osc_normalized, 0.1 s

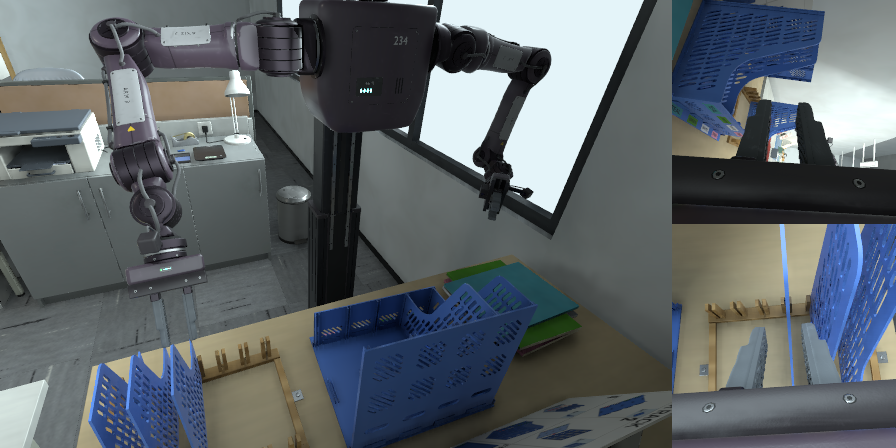R 442 -499 275, 64 0 -77, 0 -100 0, 28. L 281 310 267, 69 -71 -14, 10 -10 99, 20. Base. Camera 879 -429 728, -78 34 -53, 38 92 4

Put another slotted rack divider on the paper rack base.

[0.039, -0.003, -0.053, 0.000, 0.000, 0.000, 0.48, 0.000, 0.000, 0.000, 0.000, 0.000, 0.000, 0.63, 0.000, 0.000, 0.000]
